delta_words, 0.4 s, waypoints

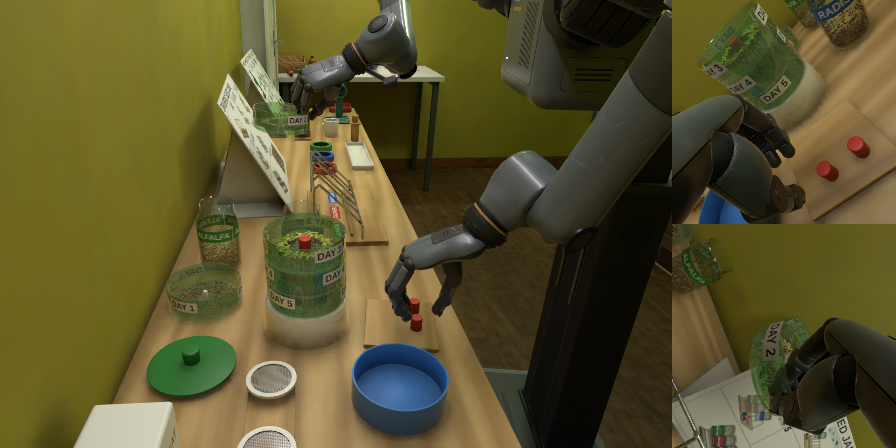R -56 231 1029, -34 85 39, -89 -17 -42, 0, tips 17 39 123, 24 52 124, 6 51 123, -13 54 121. L 128 403 583, -6 100 -5, 99 5 -11, 29, tips 17 -24 124, 26 -69 125, 6 -70 125, -15 -70 121. Base. Camera 1273, 0 43 90, 100 -1 0

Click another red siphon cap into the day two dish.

R right 22 up 1 near 148 ccw 16 open 1t505536480i498476487m500494497r500493497 L up 1 close 1t500500500i500500500m500501500r500500500 B500500500
